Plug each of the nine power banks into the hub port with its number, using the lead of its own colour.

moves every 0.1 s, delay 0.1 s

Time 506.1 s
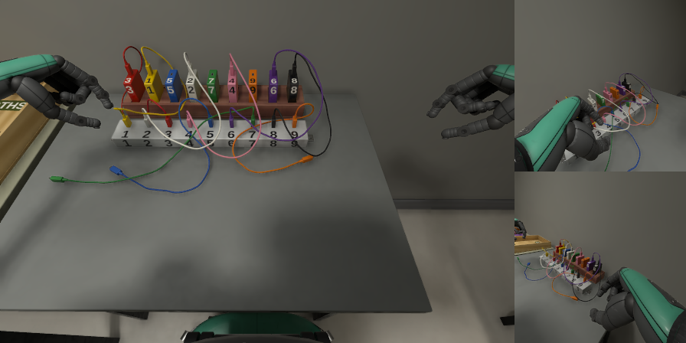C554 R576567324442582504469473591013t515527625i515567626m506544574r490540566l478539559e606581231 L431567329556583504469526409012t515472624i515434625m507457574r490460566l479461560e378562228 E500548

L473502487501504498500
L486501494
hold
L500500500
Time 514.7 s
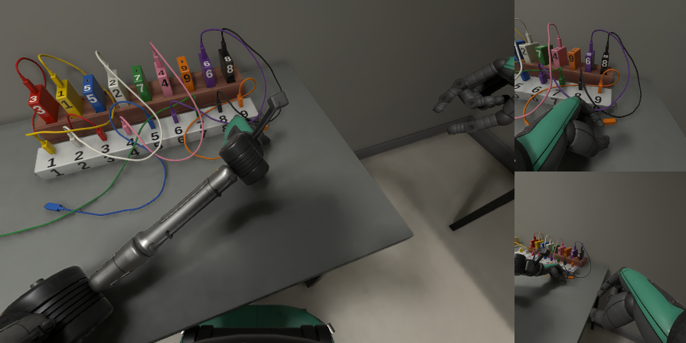C555 R576566320443582504469473591013t515527625i515567626m506544574r490540566l478539559e606580228 L505608351550574545567500426007t515470625i515438625m506457574r490460566l478461559e433595258 E500548

hold
hold
hold
hold
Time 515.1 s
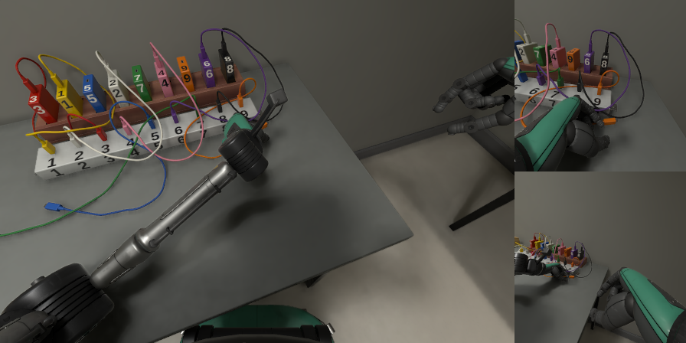C555 R576566321443582504469473591013t515527625i515567626m506544574r490540566l478539559e606580228 L505608352550574545567500426008t515470625i515438625m506457574r490460566l478461559e433595259 E500548

L499497497e497499502
L497494495
L493493495
L490494495
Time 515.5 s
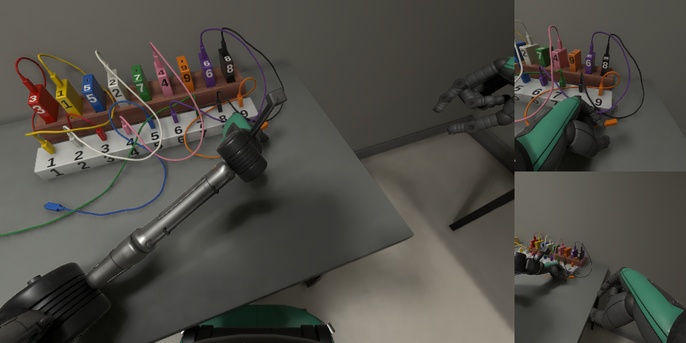C556 R576565320443582504469473591013t515527625i515567626m506544574r490540566l478539559e606580228 L504606350550574545567500426008t515470625i515437625m506457574r490460566l478461559e432595259 E500548

L490496496
L491499498
L494500500
hold
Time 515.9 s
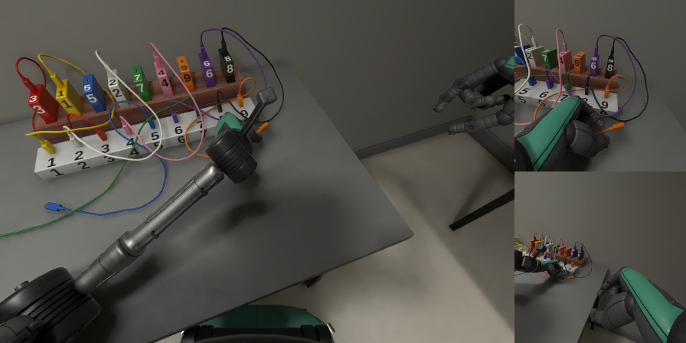C555 R576565320443582504469473591013t515527625i515567626m506544574r490540566l478539559e606580228 L500605349550574545567500426008t515470625i515437625m506457574r490460566l478461559e428595257 E500548

L500499500
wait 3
L501504503
L501508507
L501512506
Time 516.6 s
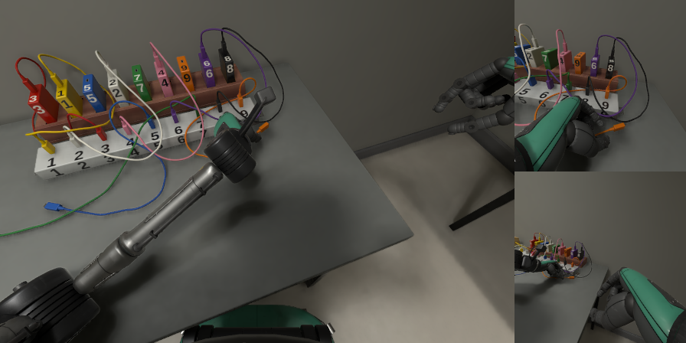C555 R576565320443582504469473591013t515527625i515567626m506544574r490540566l478539559e606580228 L500605350550574545567500426008t515470625i515437625m506457574r490460566l478461559e428595257 E500548

L501512502
L503508497
L504505494t499500500
L507504491
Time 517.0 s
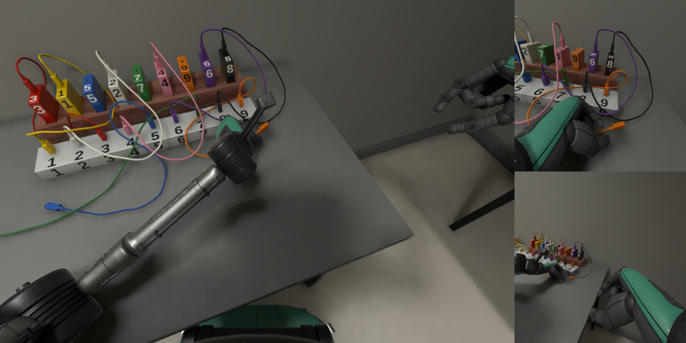C555 R576565321443582505469473591013t515527625i515567626m506544574r490540566l478539559e606580228 L501609351550574546567500426007t516468625i516436626m506457574r490460566l478461559e429595257 E500548

L508504489t498502500
L509504489i499502500e502501498
L508504489t498503500
L507504490t498503500
